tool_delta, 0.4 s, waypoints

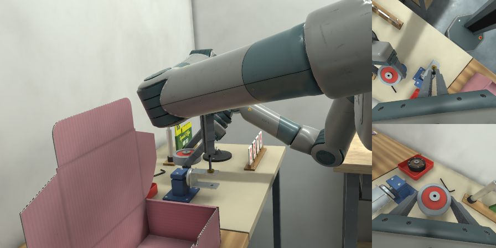R -33 416 1184, -72 68 -9, -13 0 99, 99. L 41 335 1006, 0 100 0, 36 0 -93, 12. Base. Camera 494, -2 24 97, 100 8 0

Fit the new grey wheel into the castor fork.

R478472415500500500490 L500501499500500500488 B500500500
